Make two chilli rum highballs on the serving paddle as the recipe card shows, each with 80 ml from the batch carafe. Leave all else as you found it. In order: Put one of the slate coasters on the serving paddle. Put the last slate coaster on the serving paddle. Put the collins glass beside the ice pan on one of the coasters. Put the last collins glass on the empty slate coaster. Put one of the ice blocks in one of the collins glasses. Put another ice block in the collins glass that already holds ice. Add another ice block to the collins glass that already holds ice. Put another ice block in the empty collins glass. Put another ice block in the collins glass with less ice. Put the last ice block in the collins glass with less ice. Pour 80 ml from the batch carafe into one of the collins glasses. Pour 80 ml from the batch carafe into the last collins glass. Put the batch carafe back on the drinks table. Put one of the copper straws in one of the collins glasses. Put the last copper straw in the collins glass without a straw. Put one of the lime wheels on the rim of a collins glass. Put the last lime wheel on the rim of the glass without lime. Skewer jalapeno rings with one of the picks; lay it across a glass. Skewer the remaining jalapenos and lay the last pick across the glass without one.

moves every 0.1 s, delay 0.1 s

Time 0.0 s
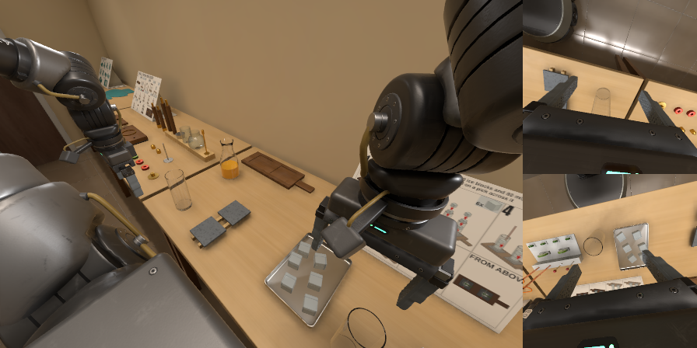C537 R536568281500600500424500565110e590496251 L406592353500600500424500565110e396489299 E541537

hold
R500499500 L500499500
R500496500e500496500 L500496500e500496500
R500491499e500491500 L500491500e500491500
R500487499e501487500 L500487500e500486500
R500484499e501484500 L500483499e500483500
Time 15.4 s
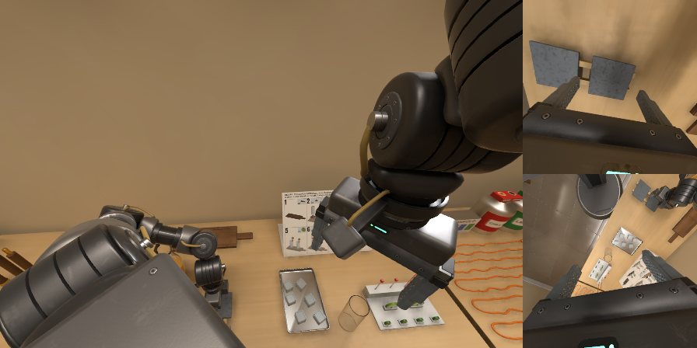C537 R536568281500600500424500565110e590496251 L464698318500600500491500600102e406606329 E541537

hold
hold
L500510500
L500520500
L500523500
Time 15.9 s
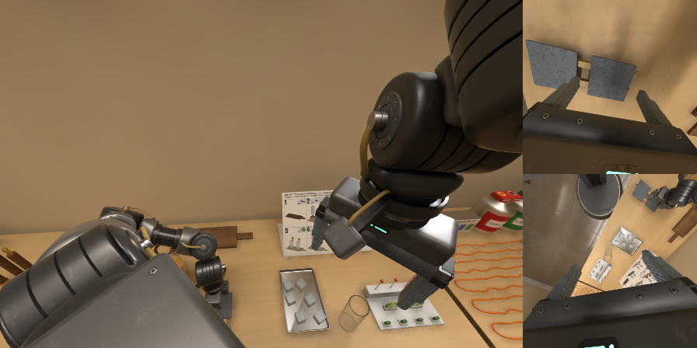C537 R536568281500600500424500565110e590496251 L464699318500600500491500600102e406607328 E541537

L500518500
L500510500
hold
L500500500
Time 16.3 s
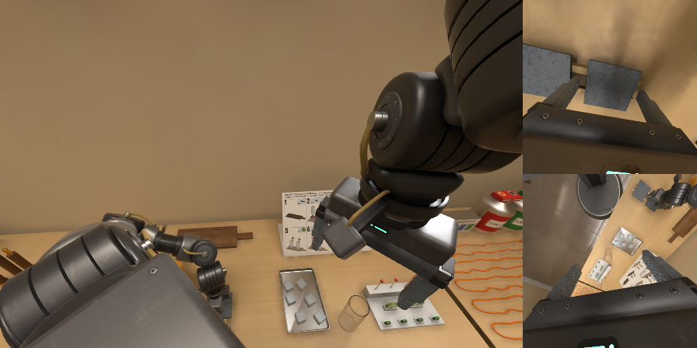C537 R536568281500600500424500565110e590496251 L464707318500600500491500600102e406610325 E541537

L500500500500500500475
hold
hold
hold
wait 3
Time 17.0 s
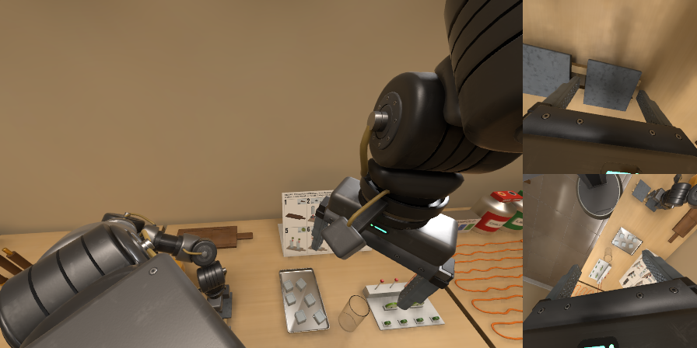C537 R536568281500600500424500565110e590496251 L464707318500600500491500600098e406610325 E541537

hold
hold
hold
L500487500500500500490
L499475502
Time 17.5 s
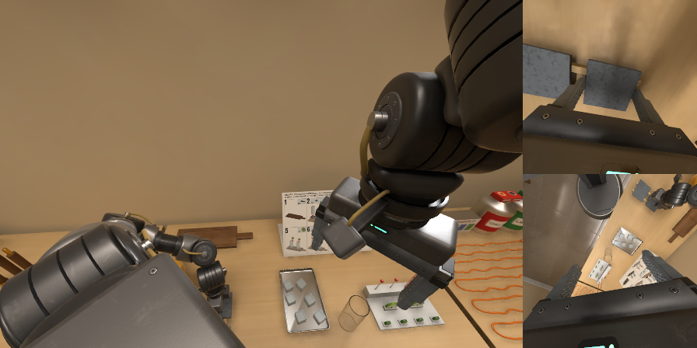C537 R536568281500600500424500565110e590496251 L464707318500600500491500600084e406610325 E541537

L496474512
L491480523
L486483536
L481485544
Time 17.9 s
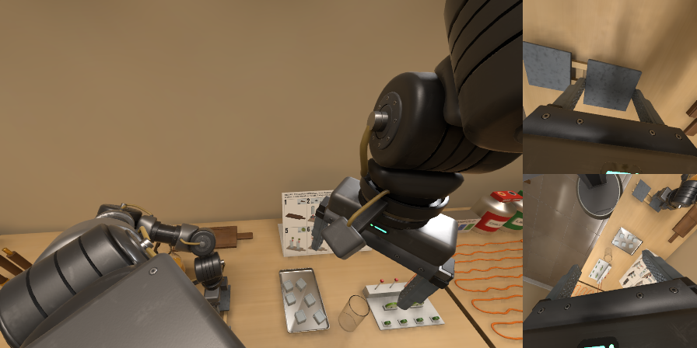C537 R536568281500600500424500565110e590496251 L462698321500600500491500600084e404604330 E541537

L477488548
L476490548501500500500
L475492547
L474494546
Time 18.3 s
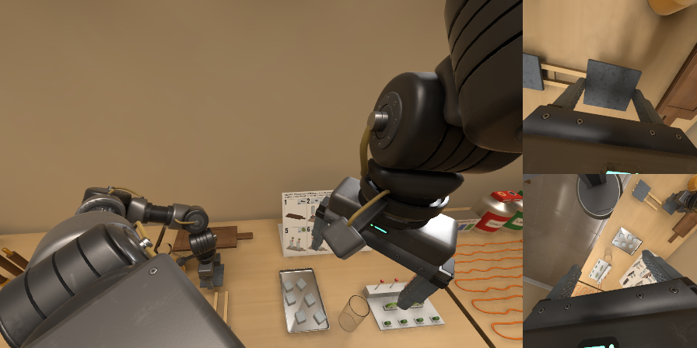C537 R536568281500600500424500565110e590496251 L453692342500600500491500600084e400592333 E541537

L473496546
L472497546
L471500545
L470503544
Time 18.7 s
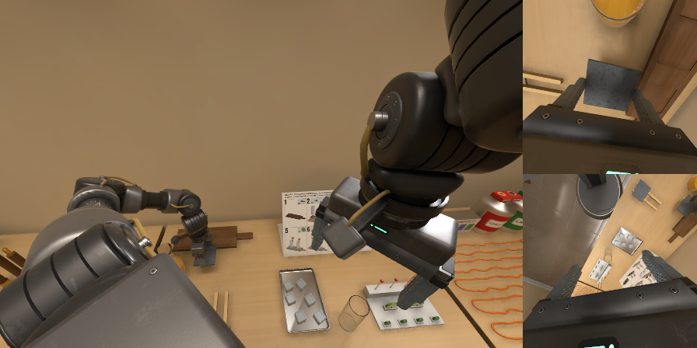C537 R536568281500600500424500565110e590496251 L441691361500600500491500600084e398586335 E541537

L469506543
L469508540
L470511535
L472513530
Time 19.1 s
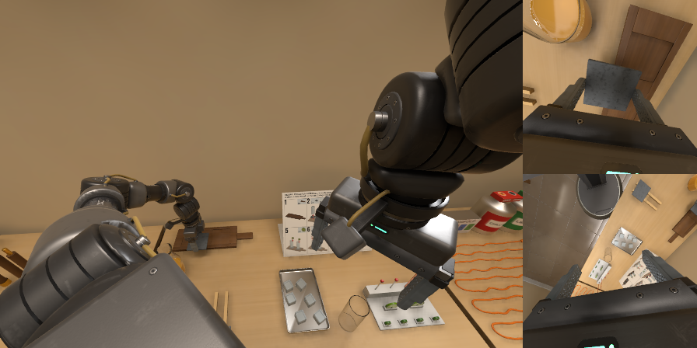C537 R536568281500600500424500565110e590496251 L428693379501600500491500600084e401588337 E541537

L477513523
L482512518
L487509512
L492505507
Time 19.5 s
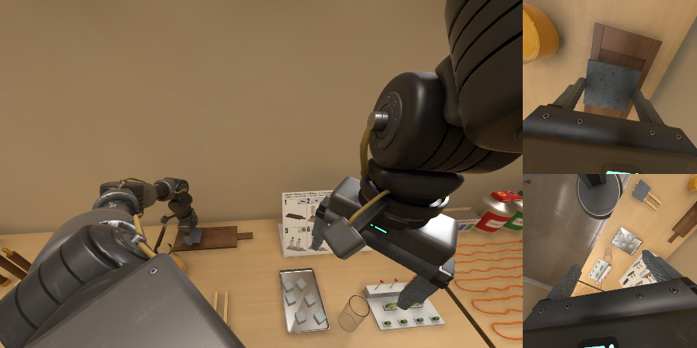C537 R536568281500600500424500565110e590496251 L418699389501600500491500600084e409594340 E541537

hold
L499500500
hold
hold
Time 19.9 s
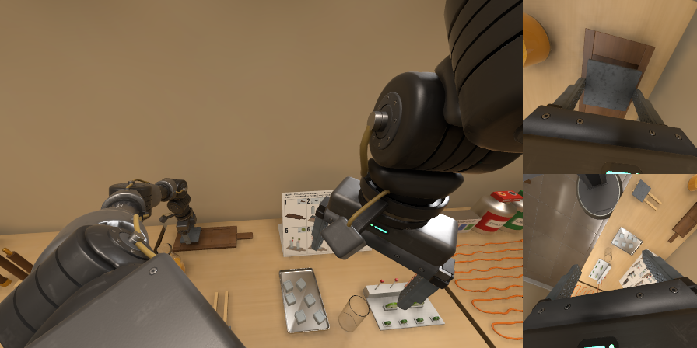C537 R536568281500600500424500565110e590496251 L415700391500600500491500600084e412595341 E541537

hold
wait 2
L500506501
L500512501
L500513501
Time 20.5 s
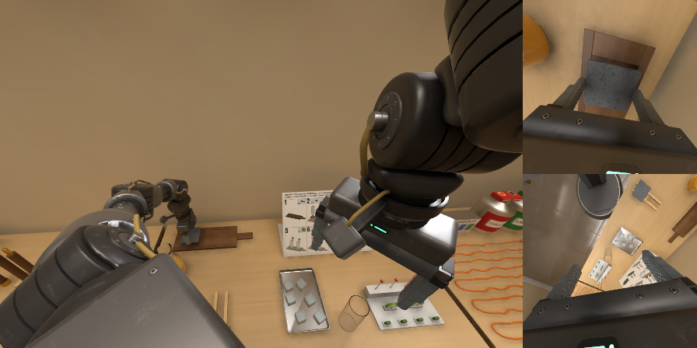C537 R536568281500600500424500565110e590496251 L415701391500600500491500600084e413596341 E541537

L500510501
L500507501
L500505500
L499502500
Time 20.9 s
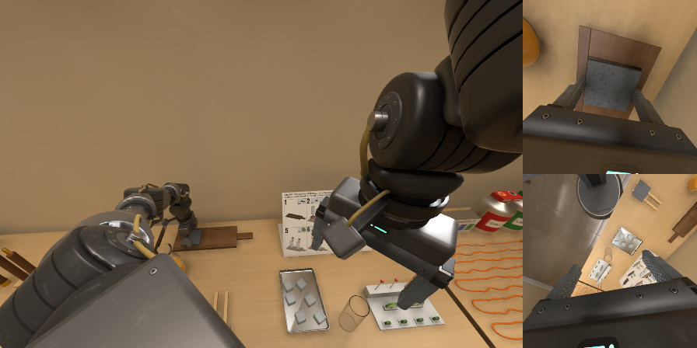C537 R536568281500600500424500565110e590495250 L415707391500600500491500600084e419600342 E541537

L500501500500500500514
L501500500500500500513
hold
hold
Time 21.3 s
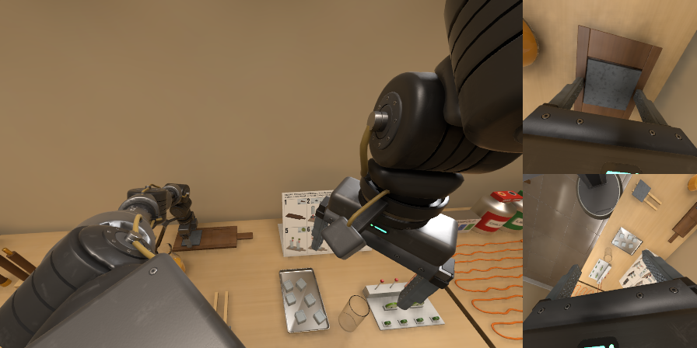C537 R536568281500600500424500565110e590496251 L415707392500600500491500600097e421601342 E541537

hold
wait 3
L500487499
L502476496500501500505
L509474488
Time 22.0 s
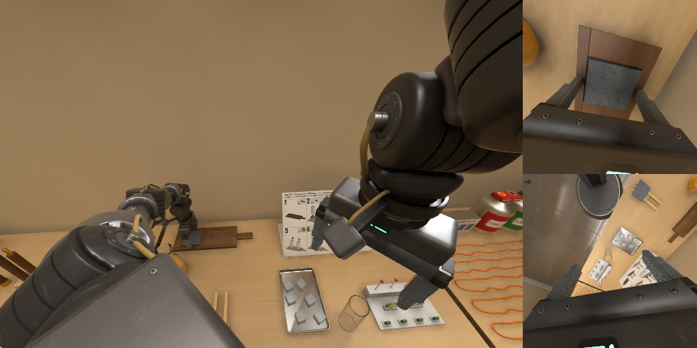C537 R536568281500600500424500565110e590496251 L415707391500600500491500600097e418599342 E541537

L519479477500503500500e466477491
L527482466500508500500
L530484459500513500500
L531486456499518500500
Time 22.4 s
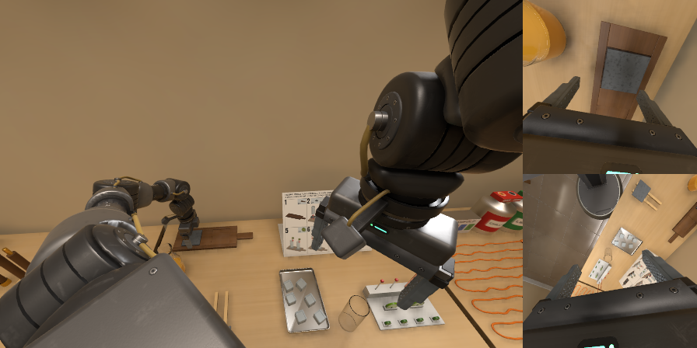C537 R536568281500600500424500565110e590496251 L422696383499600501496499600102e404590338 E541537

L530488454499522499500
L529490453499524499500
L528491453499524500500
L528492451499524500500
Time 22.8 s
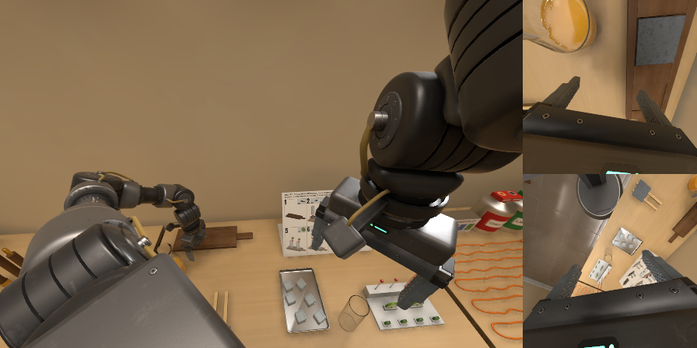C537 R536568281500600500424500565110e590496251 L433691367500600501521499598102e397583335 E541537

L526494451500523500500
L525496450500523499500
L525497451499523499500
L524498450499523500500
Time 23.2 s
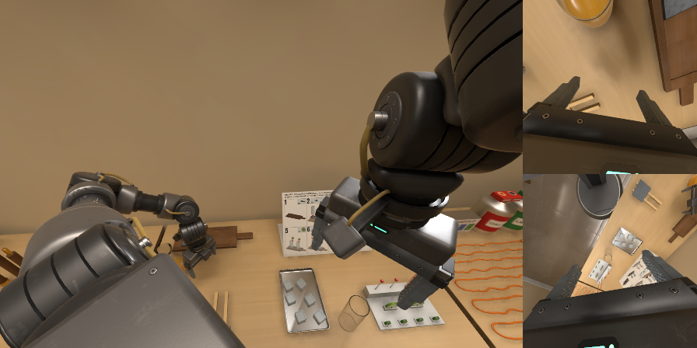C537 R536568281500600500424500565110e590495251 L446688345500600501556499583102e396583335 E541537

L523499450500523500500
L522501448500524500500
L521503448499523500500
L520506449499523500500
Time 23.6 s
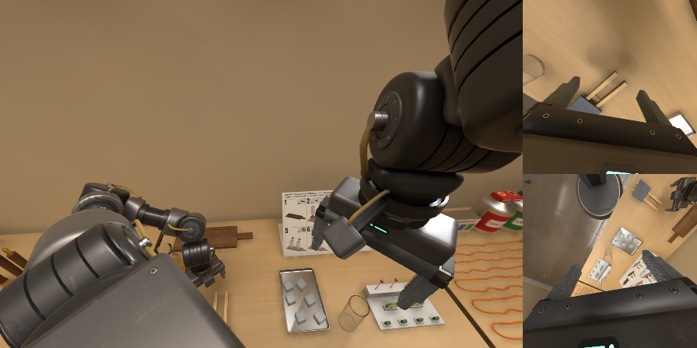C537 R536568281500600500424500565110e590495251 L456688324500600501580499559102e400593333 E541537

L518509450500523500500
L515512453500522500500e525535491
L511514459500519501500e524529495
L507514467500516501500e518523493
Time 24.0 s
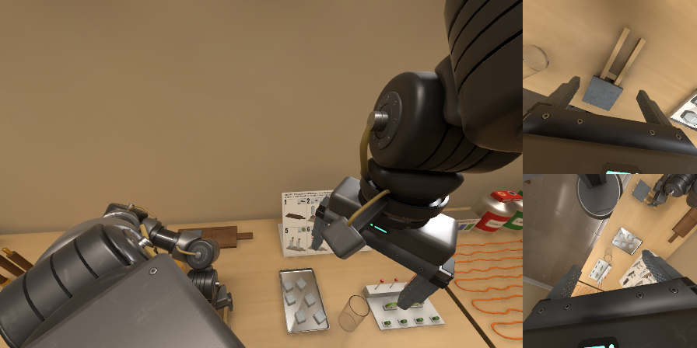C537 R536568281500600500424500565110e590495251 L464691304501600500595499530102e409608330 E541537

L504513474500512500500e509518490
L501511481500508500500e503512490
L500508488500506500500
L501503495
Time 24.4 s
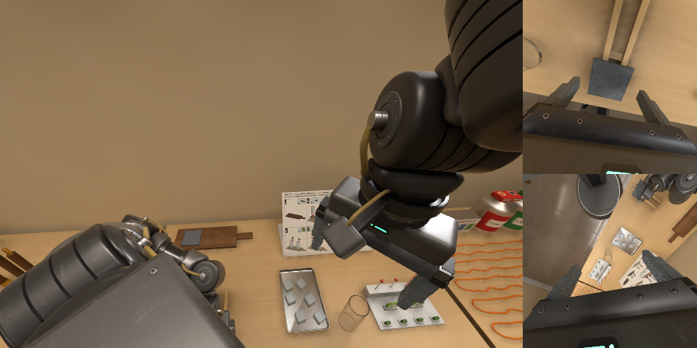C537 R536568281500600500424500565110e590495251 L466696292500600501599500512102e414615326 E541537

hold
hold
L500500500
hold
